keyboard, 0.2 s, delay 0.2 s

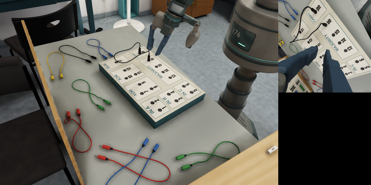R 85 481 742, -30 95 0, 89 28 -37, 22. Base. Camera 1402, 2 70 72, 100 -3 0

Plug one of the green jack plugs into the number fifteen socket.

> d5 r1 s37 i6 q10 j4
